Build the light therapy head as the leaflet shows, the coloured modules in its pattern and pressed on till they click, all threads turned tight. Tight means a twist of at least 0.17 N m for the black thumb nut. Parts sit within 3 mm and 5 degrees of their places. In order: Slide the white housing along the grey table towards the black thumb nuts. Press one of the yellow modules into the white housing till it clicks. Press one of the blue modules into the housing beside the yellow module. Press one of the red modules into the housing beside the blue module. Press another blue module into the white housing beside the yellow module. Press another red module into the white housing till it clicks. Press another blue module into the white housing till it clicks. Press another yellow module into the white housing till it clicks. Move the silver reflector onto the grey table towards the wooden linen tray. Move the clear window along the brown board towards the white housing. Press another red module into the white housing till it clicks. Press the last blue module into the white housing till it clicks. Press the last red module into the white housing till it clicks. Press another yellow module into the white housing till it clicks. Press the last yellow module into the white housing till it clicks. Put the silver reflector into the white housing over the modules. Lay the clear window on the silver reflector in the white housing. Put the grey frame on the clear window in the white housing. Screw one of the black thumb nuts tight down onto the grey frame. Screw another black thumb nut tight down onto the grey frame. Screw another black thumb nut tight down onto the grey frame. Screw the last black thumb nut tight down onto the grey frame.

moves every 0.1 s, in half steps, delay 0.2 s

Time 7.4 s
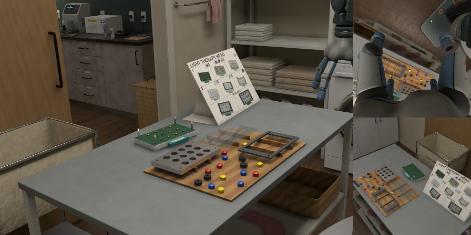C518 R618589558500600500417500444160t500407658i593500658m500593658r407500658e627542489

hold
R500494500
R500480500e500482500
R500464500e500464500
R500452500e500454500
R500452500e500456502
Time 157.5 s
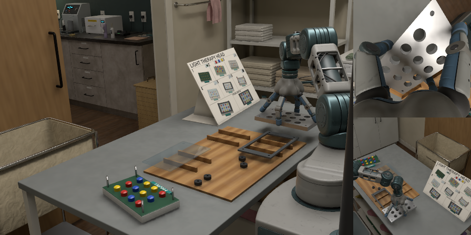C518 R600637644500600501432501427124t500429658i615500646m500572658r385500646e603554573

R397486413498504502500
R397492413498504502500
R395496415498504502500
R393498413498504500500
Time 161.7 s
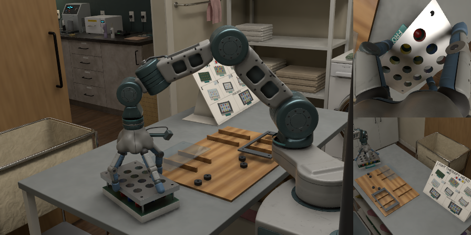C518 R463640530500600500419500441124t500429658i615500646m500572658r385500646e530546528

hold
hold
hold
R500508500
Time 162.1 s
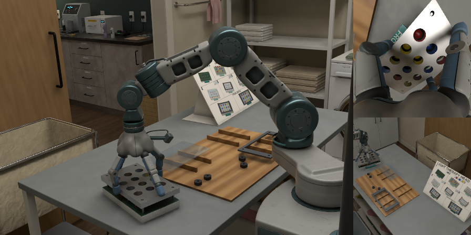C518 R463642530500600500419500441124t500429658i615500646m500572658r385500646e529547529

R500518500
R500522500
R500520500
R500516500
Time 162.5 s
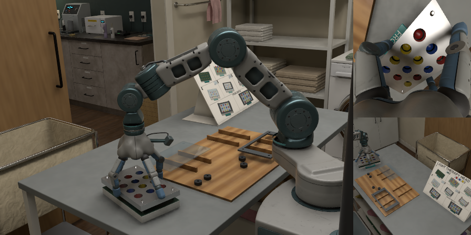C518 R463644530500600500419500441124t500429658i615500646m500572658r385500646e528547529

R500512500
hold
hold
hold
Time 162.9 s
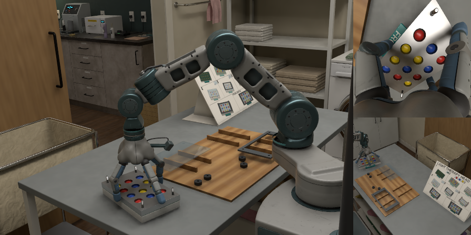C518 R463647530500600500419500441124t500429658i615500645m500572658r385500646e527549529

Rt500509500i496500503m500486500r504500503
Rt500501500i499500500m500501500r501500500
Rt500498500i499500500m500502500r501500500
Rt500496500i499500500m500504500r501500500
Rt500491500i502500499m500508500r500500501
Rt500491500i505500496m500508500r498500499
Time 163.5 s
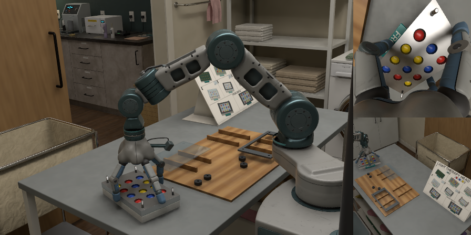C518 R463647530500600500419500441129t500427657i616500645m500574658r384500645e527549529

Rt500495500i506500495m500505500r493500494
Ri505500496r493500494
R500498500i504500497
R500496500r497500497
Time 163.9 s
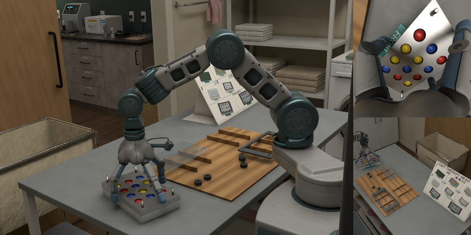C518 R463647530500600500419500441145t500418657i621500641m500582658r380500642e527549529

R500480500t500499500m500501500
R500452500
R510436522500516500500
R526436561500544500500
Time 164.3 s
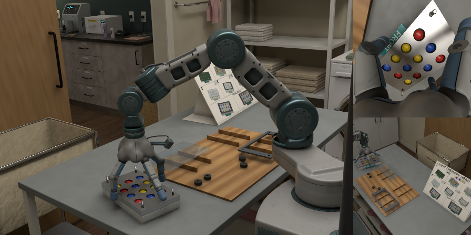C518 R463645530500600500419500441146t500418657i624500638m500582658r376500639e528548529

R544454599500566500500
R553476617498572500500
R556494623498572500500
R555500625500572500500
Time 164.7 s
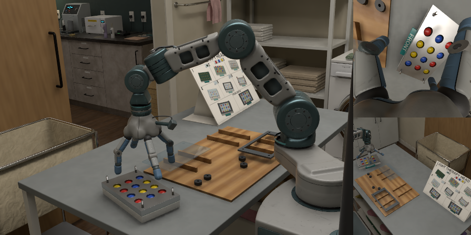C518 R470633545499600500404500472147t500417657i624500638m500583658r376500638e536543533

R557500628500572498500e532506548
R557500626500572498500e528512549
R553500619500574500500e524512549
R547502604502574500500e519512542
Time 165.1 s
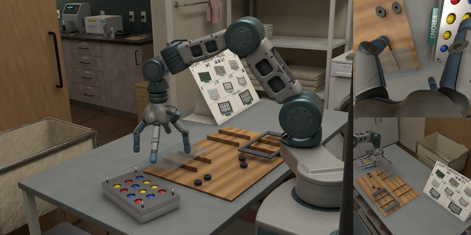C518 R482633571500600500403500524147t500417657i624500638m500583658r376500638e543543543

R536500583502556500500e513510533
R526500559500526500500
R516500537500506500500
R507500516
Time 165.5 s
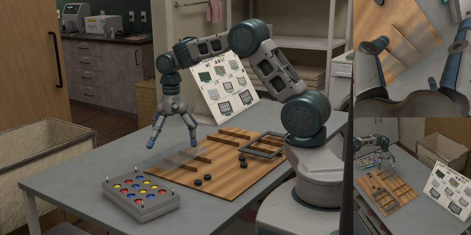C518 R491633592500600500424500565147t500417657i624500638m500583658r376500638e547545552

hold
hold
hold
R500518500
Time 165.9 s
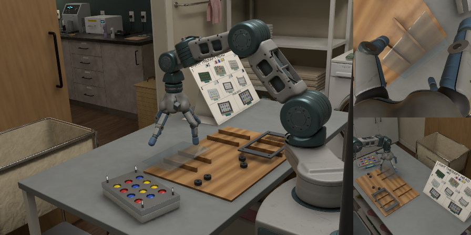C518 R492633595500600500424500565147t500417657i624500638m500583658r376500638e548546554

R500536500
R500538500
R500532500
R500542500500502500500
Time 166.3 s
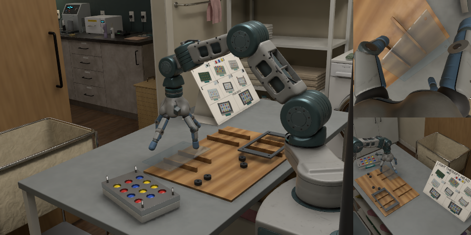C518 R492638595500600500424500565147t500417657i624500638m500583658r376500638e547547555

R500552500
R500548500
R500532500
R500516500
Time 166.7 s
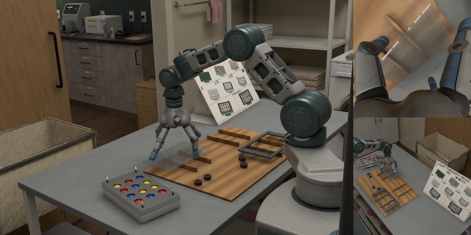C518 R492647595500600499425501566147t500417657i624500638m500583658r376500638e545550557

hold
hold
Rt500506500m500494500
Rt500512500m500488500
Rt500512500m500489500
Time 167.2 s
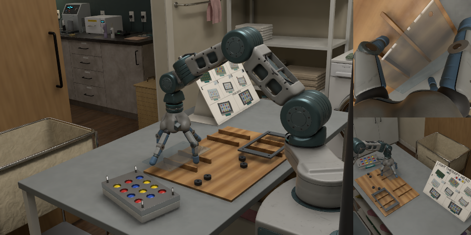C518 R492650595500600500425500566147t500417657i624500638m500583658r376500638e544551557

Rt500512500m500489500
Rt500501500m500499500
Rt500503501i499500501m500494501r501500501
Rt500506501i496500503m500487501r504500503
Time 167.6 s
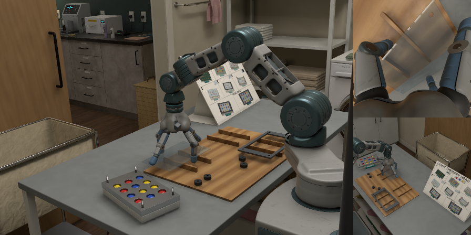C518 R492650595500600500425500566126t500428657i624500638m500574657r376500638e544551557

Rt500509500i493500506m500484501r507500506
Ri493500506r507500506
Rt500509500i493500505m500485501r507500505
Ri493500505r507500505
Ri493500505r507500505
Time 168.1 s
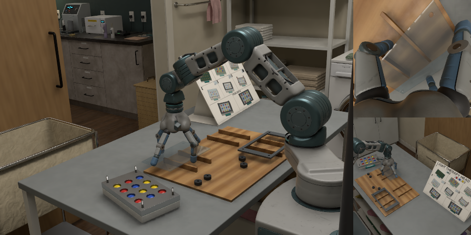C518 R492650595500600500425500566125t500429657i618500643m500573658r382500643e544551557

Ri493500505r507500505
hold
R500484498500486500500i493500505r507500505
R499456494500462500500
R487436469500444500500
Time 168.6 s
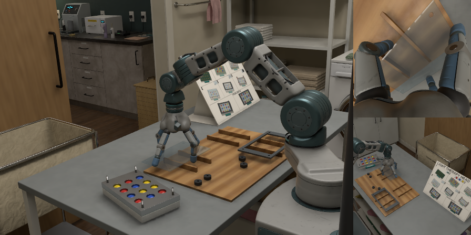C518 R492650595500600500425500566125t500429657i613500647m500573658r387500647e544551557

R468432427500440500500i496500503
R452446392500438500500
R444464377500438500500
R445482375500440498500e478494450
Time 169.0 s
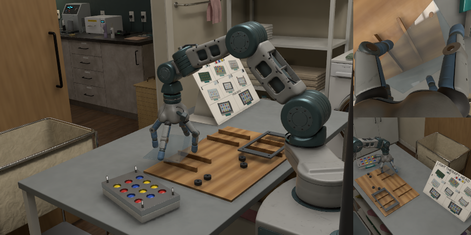C518 R489639588500600500407500536125t500429657i612500648m500573658r388500648e546546552

R445492375500440498500i497500502r505500503
R445498373500440500500
R443498372498440500500
R447502381498440500500r507500505
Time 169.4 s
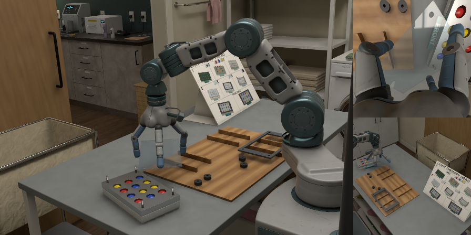C518 R478634562500600501400500492125t500429657i612500648m500573658r388500648e542543541

R453506396498440500500
R465514421500454502500
R478524452500476502500r503500502
R492524478
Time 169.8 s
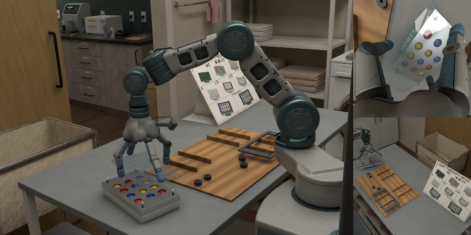C518 R467635537500600500414500449125t500429657i612500648m500573658r388500648e534544531

R497512491
hold
hold
hold
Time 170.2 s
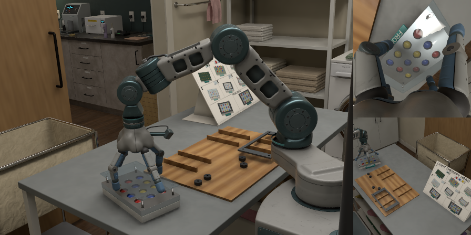C518 R463639530500600500420500440125t500429657i613500648m500573658r388500648e530545528

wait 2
R502502502
R502508502
R500510502
R500510500
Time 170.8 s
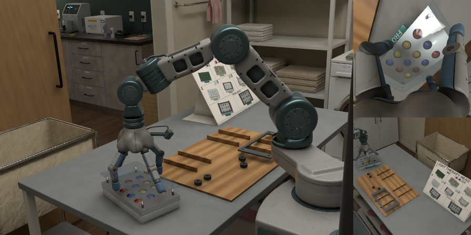C518 R464639530500600500420500441125t500429657i613500648m500573658r388500648e530545528

R500508500
R500508500
R500504500
hold
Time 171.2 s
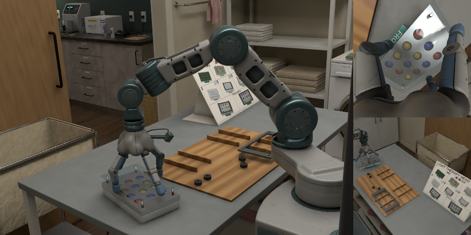C518 R464641530500600500420500441125t500429657i613500648m500573658r388500648e529546529

hold
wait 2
R500504500
R500508500
R500512500
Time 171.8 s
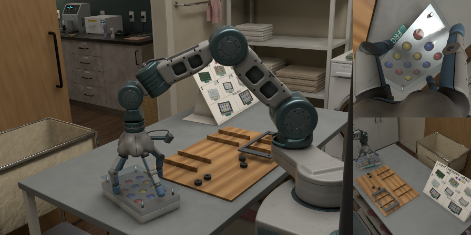C518 R464642530500600500420500441125t500429657i613500648m500573658r388500648e529546529

R502510500
hold
R500500500
hold
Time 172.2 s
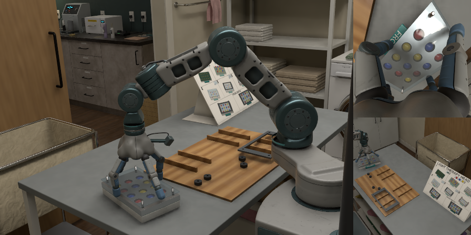C518 R464644530500600500420500441125t500429657i613500648m500573658r388500648e529547529

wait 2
R500502500
R500506500
R500510500
R500508500
R500504500
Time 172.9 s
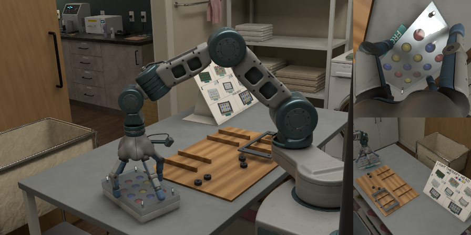C518 R464645530500600500420500441125t500429657i613500648m500573658r388500648e528547529

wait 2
Rt500504501i498500501m500493501r501500501
R500500500t500501500i499500500m500501500r501500500
R500498500t500498500m500502500
R500492500500502500500
R502468500500514500500t500497500m500503500
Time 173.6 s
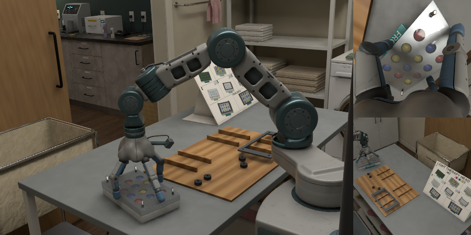C518 R464646530500600500420500441127t500428657i613500648m500574658r388500648e528547529

R507444505500526500500t500491500i503500498m500508500r497500498
R538438527500532500500t500491500i507500494m500507500r493500494
R572450551500534498500e579472522
R598470568500534500500i506500495r494500495
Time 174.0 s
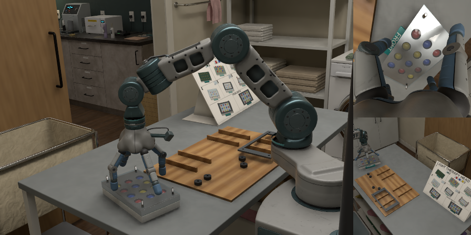C518 R465638531499600500413499451139t500421657i613500647m500580658r387500647e530545529

R605488575498532500500i506500495r494500495
R605498575498532498500r495500495
R607500575500532498500i503500497
R609500576500532498500i502500498r498500498
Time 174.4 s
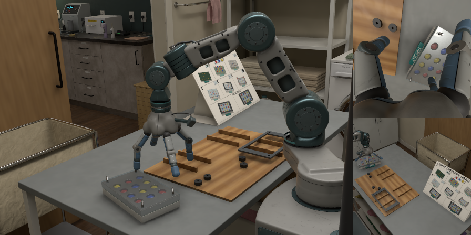C518 R485632545499600500403499474146t500418657i621500641m500582658r379500641e548539534

R609500576500534498500
R607500575500534500500
R607500575500532500500
R607500575500532498500
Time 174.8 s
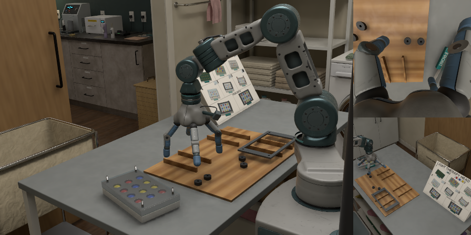C518 R508632561500600500400500498146t500418657i624500638m500582658r376500638e566535537

R605500575500534498500
R607500573498534498500
R609500576500534500500
R607500575500532500500
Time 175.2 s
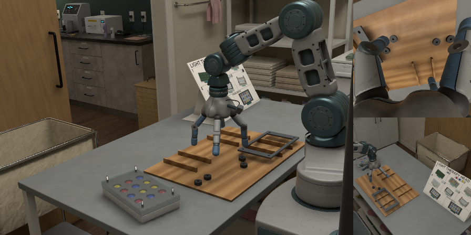C518 R530632577499600500403499522146t500418657i624500638m500582658r376500638e580533538

R607500575500532498500e544508516
R607500575500532498500
R605500573500534498500
R592500565500534498500
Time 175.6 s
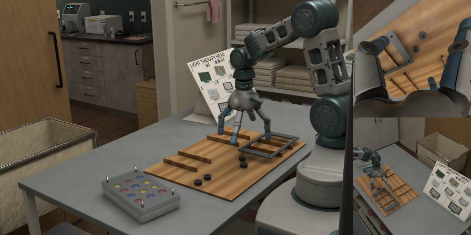C518 R553633593500600499411500545146t500418657i624500638m500582658r376500638e590533541

R578500556502530500500
R560500543502520500500
R544500530
R522500516
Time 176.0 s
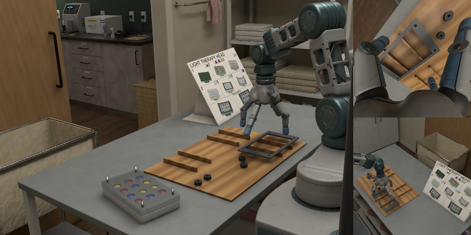C518 R572633606499600499423500564146t500418657i624500638m500582658r376500638e596535546

hold
hold
hold
hold
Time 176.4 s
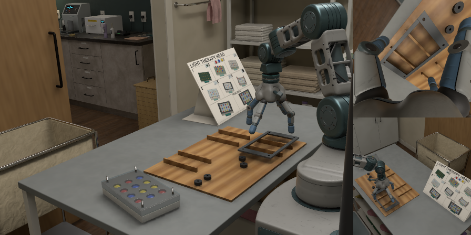C518 R576633609500600500424500565146t500418657i624500638m500582658r376500638e598536548

R500518500
R500536500
R502538502
R502534502
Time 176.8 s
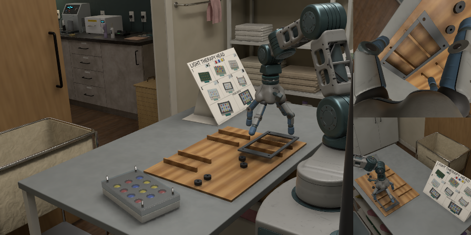C518 R576635609500600500424500565146t500418657i624500638m500582658r376500638e597536548

R502542500
R500552500
R500546500
R500532498
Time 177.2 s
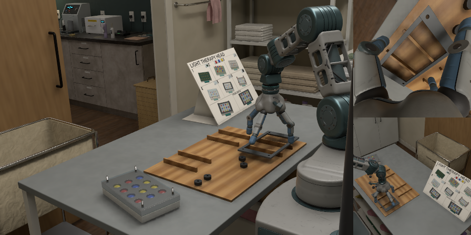C518 R576644609500600500424500565146t500418657i624500638m500582658r376500638e596538552

R500516498
hold
hold
R500500500t500506500m500495500
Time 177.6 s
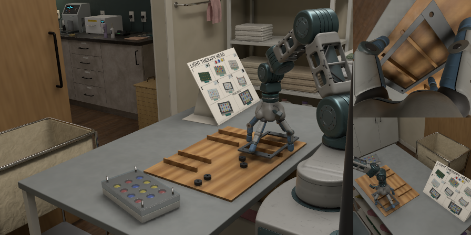C518 R576650609500600500424500565146t500418657i624500638m500582658r376500638e595540555

Rt500512500m500489500
Rt500512500m500489500
Rt500512500m500489500
Rt500501500m500499500
Rt500503501i499500501m500494501r501500501
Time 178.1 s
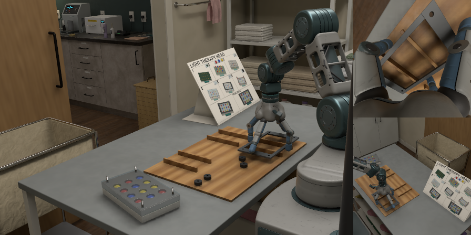C518 R576650609500600500424500565128t500428657i624500638m500574658r376500638e595540555

Rt500506501i496500504m500488501r504500504
Rt500509500i493500506m500485501r507500506
Rt500509500i492500506r508500506
Rt500510500i493500505m500485501r507500506
Ri493500505r507500505
